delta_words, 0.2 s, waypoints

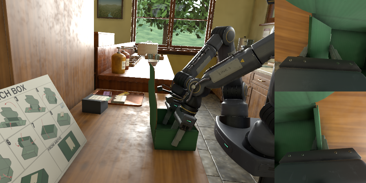R 158 399 946, -31 95 -1, -1 0 100, 9. L 163 383 737, -34 94 0, -2 -1 100, 63. Base. Camera 419, 1 26 97, 100 -5 0

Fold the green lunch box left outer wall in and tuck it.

R left 1 down 10 near 1 tipleft 2 close 9 L down 1 near 1 tipnear 1 close 1 B500500500
